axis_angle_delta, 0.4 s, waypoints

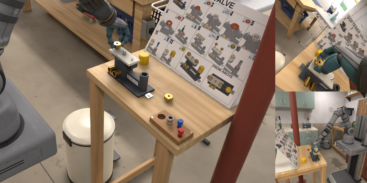R 527 130 108, 0 0 -100, 100 -1 0, 21, tips 13 23 104, 20 57 105, 5 57 105. Base. Camera -52 -610 644, 54 57 -62, 77 -64 7

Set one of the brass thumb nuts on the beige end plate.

position: 0.0 0.0 0.0; rotation: -0.92 -0.32 -0.23 0.2; gripper: 3.1; thumb: 0.0 -0.6 0.0; index: 0.0 0.6 0.0; middle: 0.0 0.6 0.0
base: 0.0 0.0 0.0
